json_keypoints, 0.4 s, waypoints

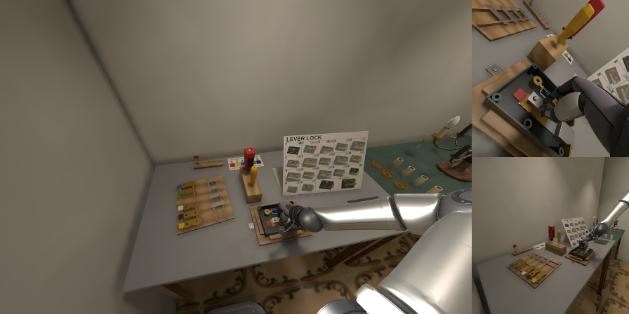R 404 -252 877, 0 8 -100, 100 0 0, 1, tips 13 29 104, 14 48 105, 5 38 53, -8 36 47. Base. Camera 132 -17 1510, 72 -13 -68, -17 -98 0
{"arm": {"points": [404.2, -261.7, 996.3, 393.9, -252.1, 876.6, 415.0, -252.0, 876.7], "thumb": [12.9, 28.9, 103.7], "index": [13.5, 47.6, 104.6], "middle": [5.4, 37.6, 53.1], "ring": [-8.3, 35.9, 46.8]}, "base": [0.0, 0.0, 0.000]}

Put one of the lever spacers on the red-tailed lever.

{"arm": {"points": [404.0, -261.1, 984.3, 394.5, -252.1, 864.6, 414.5, -252.0, 864.7], "thumb": [14.0, 36.2, 101.8], "index": [14.7, 39.8, 101.7], "middle": [5.4, 37.6, 52.9], "ring": [-8.2, 35.0, 47.6]}}
